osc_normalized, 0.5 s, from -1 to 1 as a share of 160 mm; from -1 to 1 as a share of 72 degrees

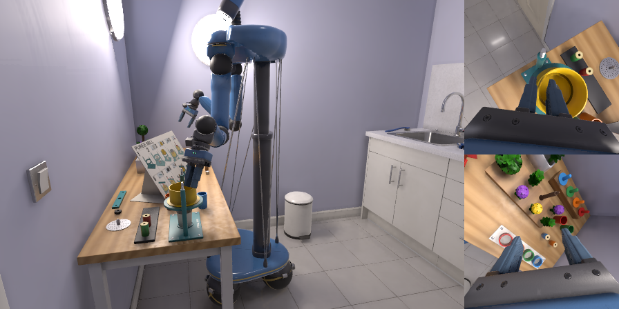R 439 -216 259, 50 0 -87, 85 -21 49, 70. L 99 762 182, 18 45 -87, 93 -37 0, 20. Base. Camera -191 1641 526, 15 -96 -25, -99 -15 -2

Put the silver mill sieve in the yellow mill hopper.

[0.000, 0.000, 0.000, 0.000, 0.000, 0.000, -0.49, 0.513, 0.154, 0.213, 0.046, 0.123, -0.093, 0.20, 0.000, 0.000, 0.000]
